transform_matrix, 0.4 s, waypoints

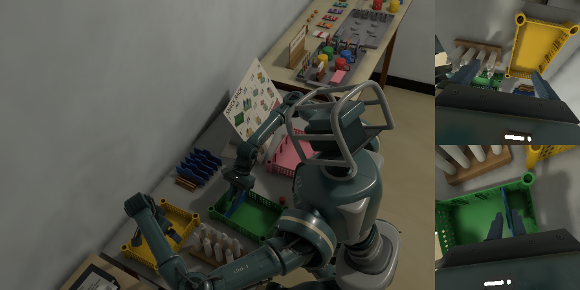R 394 25 71, 7 49 -87, 99 -13 1, 20. L 478 316 197, -3 -26 -97, 100 -8 -1, 110. Base. Camera -150 789 1291, 43 -57 -70, -85 -52 -10
right matrix: 0.106 0.992 0.068 0.394 0.862 -0.126 0.491 0.025 0.496 0.006 -0.868 0.071; gripper: 0.020
left matrix: 0.073 0.997 -0.028 0.478 0.963 -0.077 -0.257 0.316 -0.259 -0.008 -0.966 0.197; gripper: 0.110
base: 0.000 0.000 0.000

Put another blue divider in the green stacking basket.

right matrix: 0.338 0.924 0.177 0.435 0.824 -0.381 0.419 0.016 0.455 0.004 -0.891 0.097
left matrix: 0.072 0.997 -0.027 0.478 0.964 -0.076 -0.256 0.316 -0.258 -0.008 -0.966 0.197
